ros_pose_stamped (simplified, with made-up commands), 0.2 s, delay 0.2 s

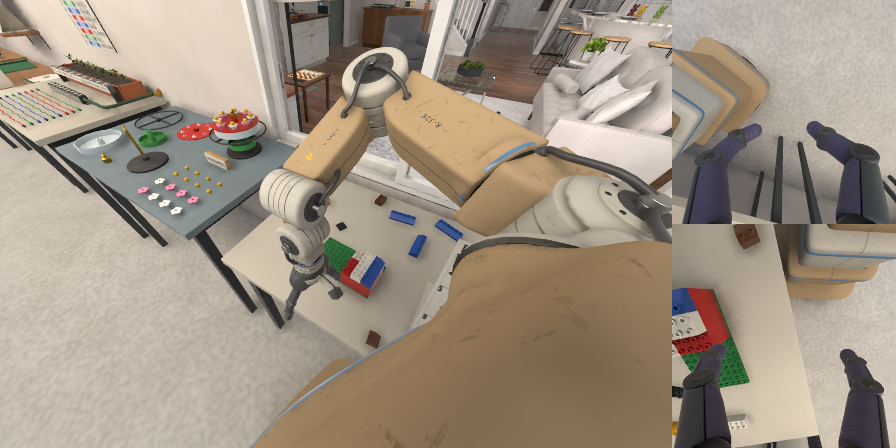R 288 -170 125, 0 0 -100, 0 100 0, 126, tips 0 -74 146, 0 74 147. L 277 343 132, 0 0 -100, 73 68 0, 51, tips 0 34 146, 0 -33 146. Base. Head -42 48. Camera 80 -51 643, 49 -45 -75, -67 -74 0
right_pose: {position: {x: 0.2882, y: -0.1704, z: 0.1245}, orientation: {x: 0.000, y: -1.000, z: 0.001, w: 0.001}}
right_gripper: {position: 0.1261}
right_thumb: {thumb_x: 0.0000, thumb_y: -0.0744, thumb_z: 0.1461}
right_index: {index_x: 0.0000, index_y: 0.0737, index_z: 0.1467}
left_pose: {position: {x: 0.2772, y: 0.3428, z: 0.1323}, orientation: {x: -0.397, y: -0.918, z: 0.001, w: 0.002}}
left_gripper: {position: 0.0511}
left_thumb: {thumb_x: 0.0000, thumb_y: 0.0343, thumb_z: 0.1462}
left_index: {index_x: 0.0000, index_y: -0.0334, index_z: 0.1464}
base: {forward: 0.0000, left: 0.0000, turn_left: 0.000}
head: {pan: -0.734, tilt: 0.839}

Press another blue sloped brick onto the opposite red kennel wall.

right_pose: {position: {x: 0.2955, y: -0.2090, z: 0.1245}, orientation: {x: 0.009, y: -1.000, z: 0.002, w: 0.002}}
right_gripper: {position: 0.1046}
right_thumb: {thumb_x: 0.0000, thumb_y: -0.0590, thumb_z: 0.1503}
right_index: {index_x: 0.0000, index_y: 0.0513, index_z: 0.1519}
left_gripper: {position: 0.0517}
left_thumb: {thumb_x: 0.0000, thumb_y: 0.0337, thumb_z: 0.1454}
left_index: {index_x: 0.0000, index_y: -0.0330, index_z: 0.1462}
base: {forward: 0.0001, left: 0.0001, turn_left: 0.000}
